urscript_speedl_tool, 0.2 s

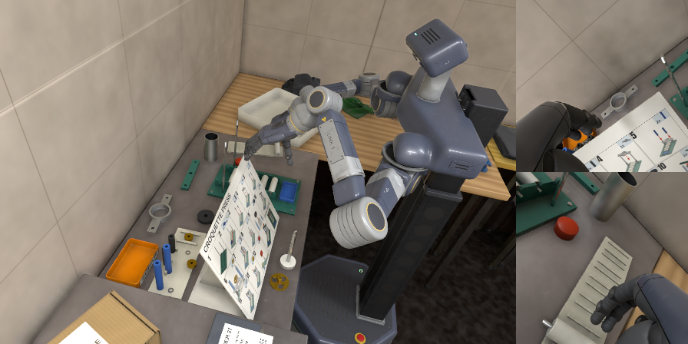R 185 874 1307, 8 100 0, -100 8 2, 28, tips 15 25 124, 24 68 126, 7 69 126, -10 40 66, -21 39 59. L 96 602 807, 0 100 0, 97 0 -23, 96, tips 15 12 123, 21 -106 124, 4 -106 125, -13 -107 122, -28 -104 102. Base. Camera 1744, 7 63 77, 99 -10 0

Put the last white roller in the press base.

speedl(in_tool([-0.001, 0.001, 0.021, 0.00, 0.00, 0.00]), a=5) # right
rq_move(180) # right
set_thumb([0.000, 0.000, 0.000]) # right
set_index([0.000, 0.000, 0.000]) # right
set_middle([0.000, 0.000, 0.000]) # right
set_ring([0.000, 0.000, 0.000]) # right
set_little([0.000, 0.000, 0.000]) # right
speedl(in_tool([0.000, 0.000, 0.000, 0.00, 0.00, 0.00]), a=5) # left
rq_move(0) # left
set_thumb([0.000, 0.000, 0.000]) # left
set_index([0.000, 0.000, 0.000]) # left
set_middle([0.000, 0.000, 0.000]) # left
set_ring([0.000, 0.000, 0.000]) # left
set_little([0.000, 0.000, 0.000]) # left
set_base([0.000, 0.000, 0.00])
